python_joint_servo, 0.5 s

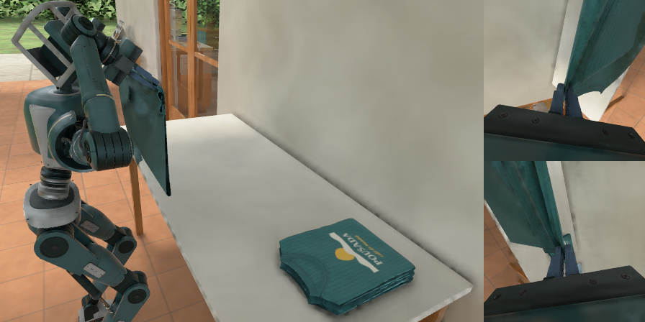R joints 156 72 -68 124 -66 116 -32, 241 -305 526, 79 -1 -62, 62 0 79, 5. L joints 158 76 -71 124 115 -116 -36, 236 322 524, 79 0 -61, -61 0 -79, 6. Torso joints 367. Base. Camera 27 -1213 757, 44 78 -45, 89 -46 6
right.servo_j([2.717, 1.262, -1.190, 2.163, -1.145, 2.029, -0.559])
right.gripper.move(0.005)
left.servo_j([2.766, 1.335, -1.231, 2.156, 2.000, -2.029, -0.633])
left.gripper.move(0.006)
torso.move(0.367)
base.move(0.000, 0.000, 0.000)

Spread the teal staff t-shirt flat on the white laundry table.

right.servo_j([2.717, 1.257, -1.191, 2.163, -1.147, 2.028, -0.557])
right.gripper.move(0.007)
left.servo_j([2.764, 1.339, -1.232, 2.156, 1.997, -2.028, -0.638])
left.gripper.move(0.007)
base.move(-0.008, -0.027, 0.000)
